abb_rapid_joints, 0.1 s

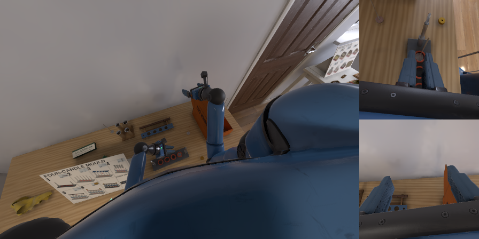R joints 17 0 137 19 -82 164, 535 -278 1214, 83 9 -55, 11 -99 0, 94. L joints -25 -13 106 43 -80 106, 310 -58 956, -9 -70 -71, -99 12 0, 16. Torso joints 830. Base. Camera 91 -25 1739, 46 -18 -87, -37 -93 0
T_ROB_R: MoveAbsJ [17.0,-0.2,136.6,19.4,-82.3,164.2], vmax, fine, tool0;
T_ROB_R: g_MoveTo 94.0;
T_ROB_L: MoveAbsJ [-25.3,-12.7,106.3,42.8,-79.8,105.7], vmax, fine, tool0;
T_ROB_L: g_MoveTo 15.5;
Set_torso [830.2];
Set_base [0.0,0.0,0.0];

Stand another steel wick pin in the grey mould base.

T_ROB_L: MoveAbsJ [-20.3,-12.8,109.9,41.5,-81.6,109.5], vmax, fine, tool0;
T_ROB_L: g_MoveTo 50.5;
Set_base [0.0,-0.1,0.0];
